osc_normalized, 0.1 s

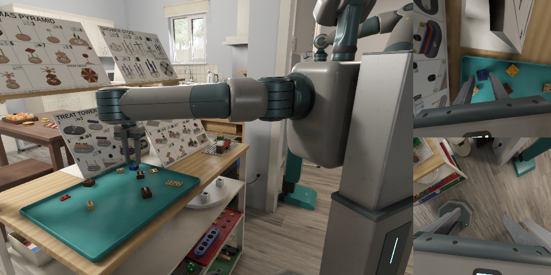R 460 -388 305, 0 0 -100, 0 -100 0, 128. L 595 564 46, 0 0 -100, -66 -75 0, 44. Base. Camera -431 671 458, 87 -40 -30, -42 -91 -1

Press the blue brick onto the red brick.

[0.000, 0.000, 0.000, 0.000, 0.000, 0.000, -1.00, -0.001, -0.001, -0.030, 0.000, 0.000, 0.000, 0.32, 0.000, 0.000, 0.000]
